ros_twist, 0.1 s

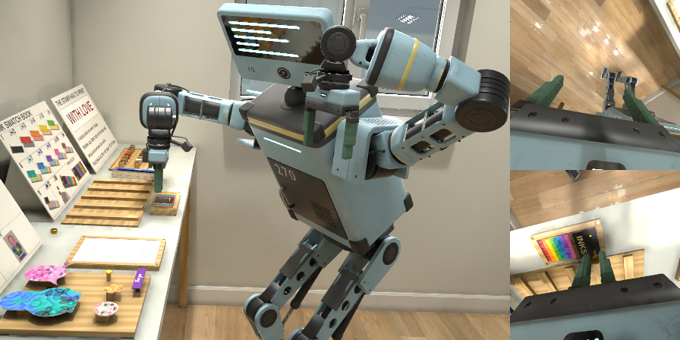R 440 -238 881, 0 0 -100, 51 86 0, 16. L 327 338 1135, 0 0 -100, 0 -100 0, 110. Base. Camera 1059 1113 1378, -56 -78 -28, -82 56 7

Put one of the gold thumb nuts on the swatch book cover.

right_twist: {linear: {x: 0.005, y: -0.003, z: -0.024}, angular: {x: 0.00, y: 0.00, z: 0.00}}
right_gripper: {position: 0.011}
left_twist: {linear: {x: 0.000, y: 0.000, z: 0.000}, angular: {x: 0.00, y: 0.00, z: 0.00}}
left_gripper: {position: 0.110}
cmd_vel: {linear: {x: 0.000, y: 0.000}, angular: {z: 0.00}}
